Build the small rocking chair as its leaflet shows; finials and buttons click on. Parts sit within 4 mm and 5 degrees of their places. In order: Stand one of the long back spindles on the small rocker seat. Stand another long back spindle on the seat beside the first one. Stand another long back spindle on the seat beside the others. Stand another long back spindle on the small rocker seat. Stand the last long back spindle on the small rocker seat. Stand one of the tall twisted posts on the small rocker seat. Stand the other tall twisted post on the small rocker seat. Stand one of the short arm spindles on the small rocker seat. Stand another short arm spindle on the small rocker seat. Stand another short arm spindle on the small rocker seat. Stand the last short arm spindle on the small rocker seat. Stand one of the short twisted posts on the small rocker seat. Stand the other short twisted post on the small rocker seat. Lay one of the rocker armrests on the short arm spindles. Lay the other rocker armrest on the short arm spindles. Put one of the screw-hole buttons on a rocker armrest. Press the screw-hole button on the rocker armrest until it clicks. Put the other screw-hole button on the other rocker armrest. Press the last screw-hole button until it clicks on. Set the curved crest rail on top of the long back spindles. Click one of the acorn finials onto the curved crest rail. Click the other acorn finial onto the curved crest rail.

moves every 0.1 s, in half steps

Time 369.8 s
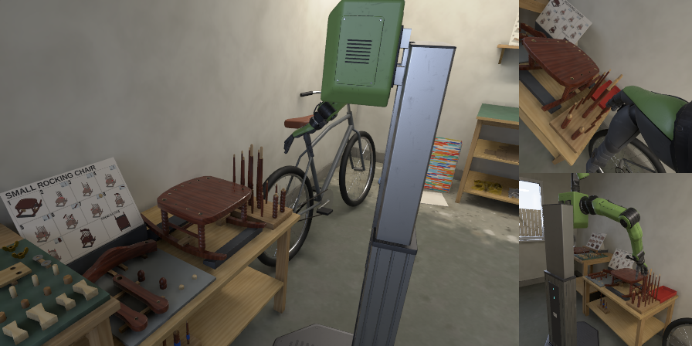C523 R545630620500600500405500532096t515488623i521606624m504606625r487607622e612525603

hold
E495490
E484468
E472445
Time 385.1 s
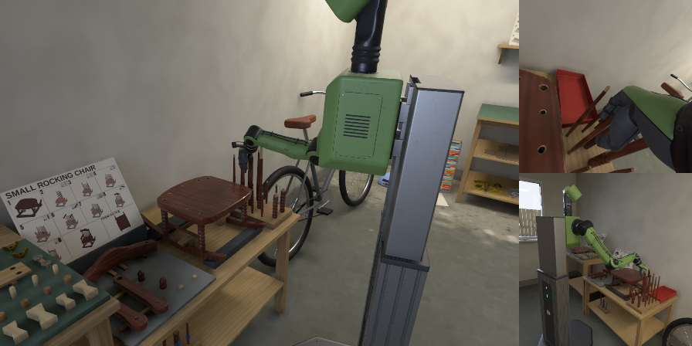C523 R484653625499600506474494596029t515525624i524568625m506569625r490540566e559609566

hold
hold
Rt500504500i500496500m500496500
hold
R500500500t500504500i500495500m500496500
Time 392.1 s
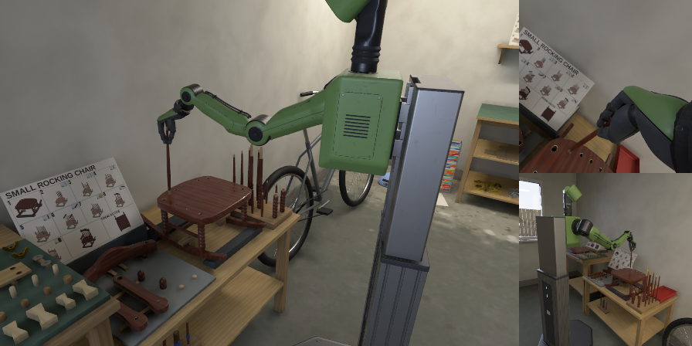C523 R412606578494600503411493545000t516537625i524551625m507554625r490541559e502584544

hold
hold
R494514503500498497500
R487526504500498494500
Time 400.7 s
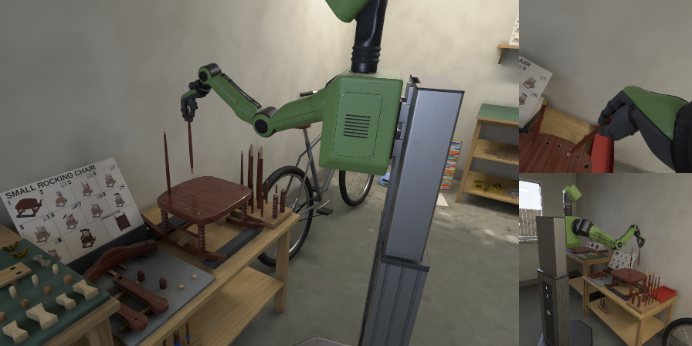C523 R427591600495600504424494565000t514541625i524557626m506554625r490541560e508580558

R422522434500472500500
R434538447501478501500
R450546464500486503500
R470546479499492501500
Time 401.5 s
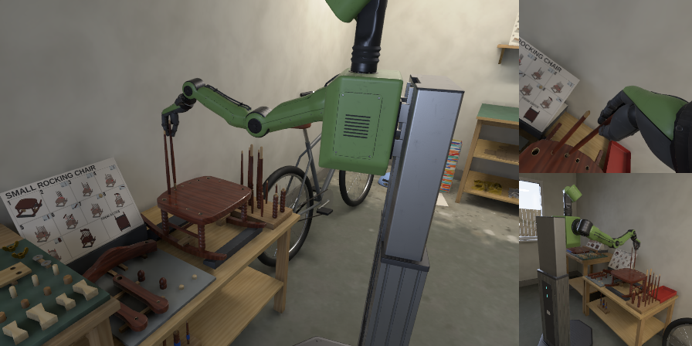C523 R413603590494600504415493552000t514541624i524557625m507555625r490541560e502578549

Rr500500501
hold
hold
hold
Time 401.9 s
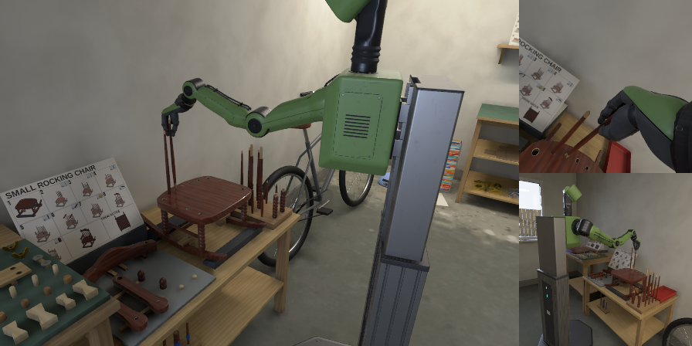C523 R413603590494600504415493552000t514541624i525557625m507555625r490541560e502578549

hold
R500506500t502505499
R499512501
R499516501r500500499
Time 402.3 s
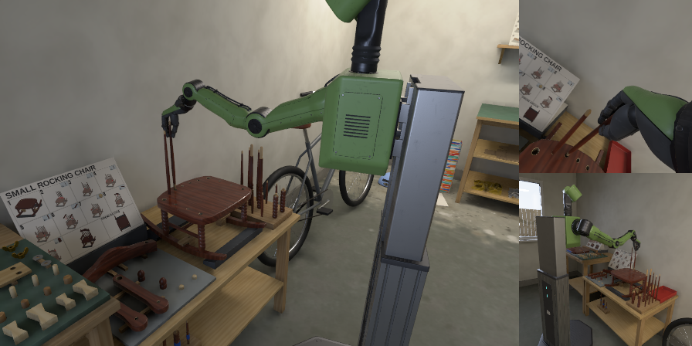C523 R413604590494600504415493552000t514541625i525557625m507555625r490541560e502578549

R500512500m500499500
R501508499
Rt503506498i498494498
hold
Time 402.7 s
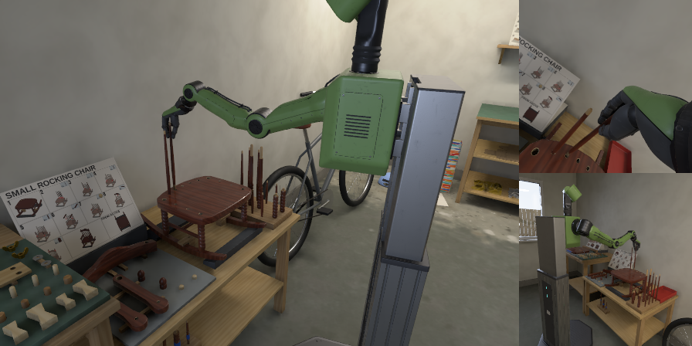C523 R413605590493600504415492552000t514541624i524557625m507555625r490541560e502579549

hold
R500496500
R500486500
R500486500
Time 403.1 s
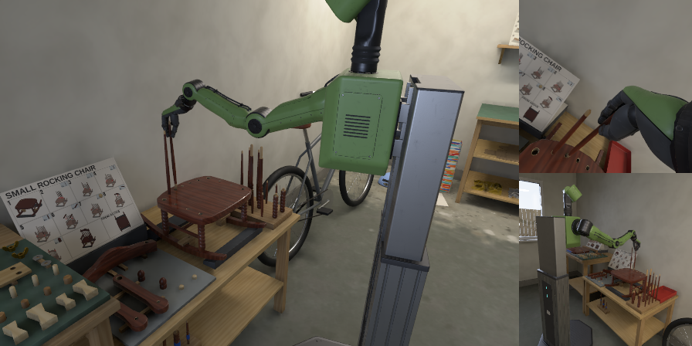C523 R413603590494600504415493552000t515541624i524557625m507554625r490541560e502578549

R503494497
hold
R503502497
R503502497
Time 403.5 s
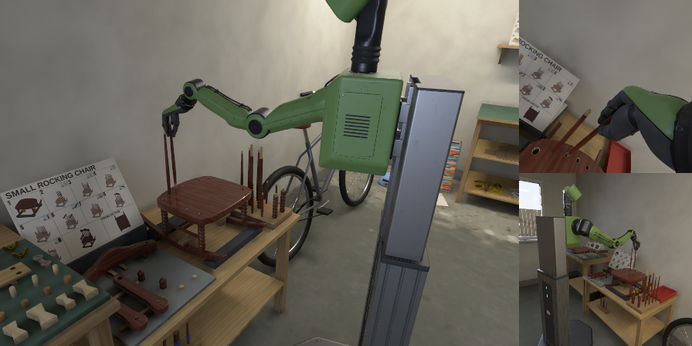C523 R413603590494600504415493552000t515541624i524557625m507554625r490541560e502579549

R503502497
hold
hold
hold
hold
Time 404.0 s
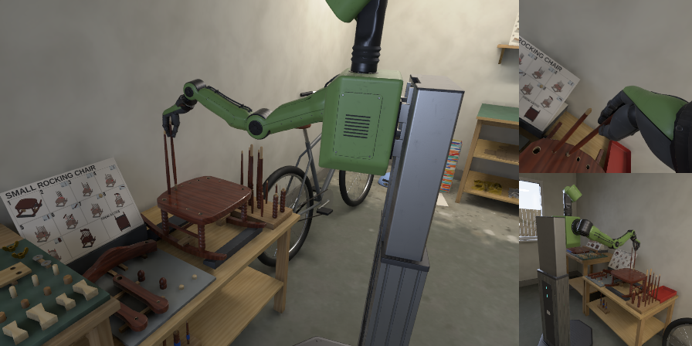C523 R414603589494600504415493552000t515541624i524557625m507554625r490541560e503579549

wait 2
R499500499
hold
R497500497
hold
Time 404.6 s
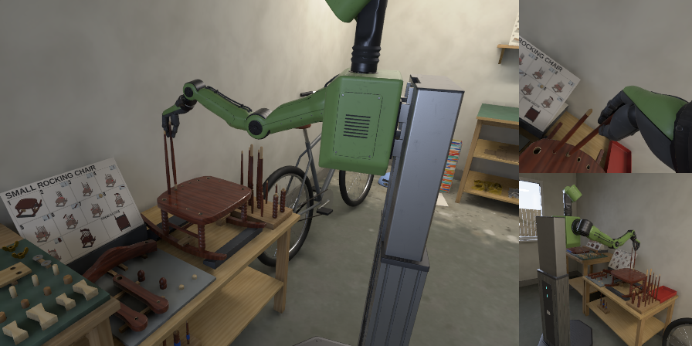C523 R413604589494600504415493552000t515541624i524557625m507554625r490541560e503579549

R497500500
R497500500
hold
hold
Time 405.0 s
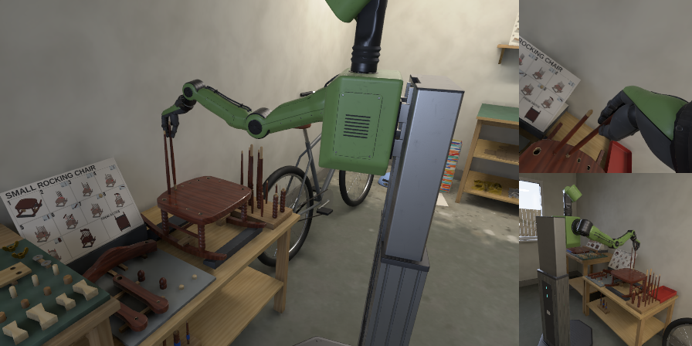C523 R413604589494600504415493552000t515541624i524557625m507554625r490541560e502579549

hold
hold
hold
hold
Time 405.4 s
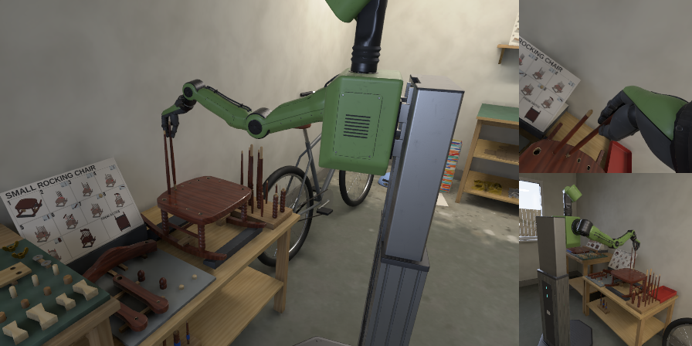C523 R413604589494600504415493552000t515541624i524557625m507554625r490541560e502579549

R499502501
R500504503
R500508503
R500512500500500500500
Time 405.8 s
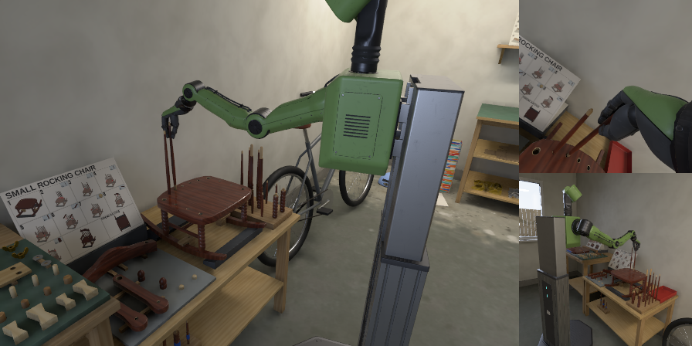C523 R413605589494600504415493552000t515541624i524557625m507554625r490541560e502579549

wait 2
R500500500
hold
R500502500
R504514502500502500500
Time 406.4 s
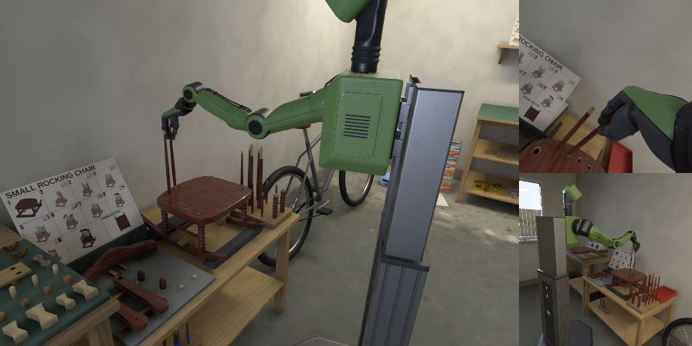C523 R413606589494600504415493552000t515541624i524557625m507554625r490541560e502579549

R508526500500504503500
R508526500
R504516502500502503500
R501508501
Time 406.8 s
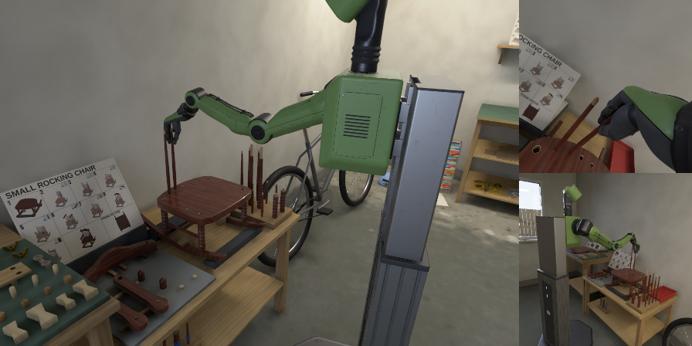C523 R414611590492600504416491554000t515541624i524557625m507554625r490541560e505583549

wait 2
Rt501503499i499497499
R500502500t500499500i500499500
Rt500498500i500502500m500502500
Rt500497500i500503500m500503500
